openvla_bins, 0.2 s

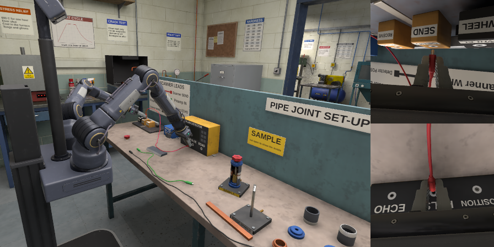R 22 126 1367, 37 76 54, -61 -24 75, 10. L -329 -62 1826, 86 45 25, -12 -30 95, 10. Base. Camera 1401, 3 -96 -28

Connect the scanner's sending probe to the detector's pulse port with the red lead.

132 127 131 128 128 128 0 128 134 130 128 128 128 1 128 128 128
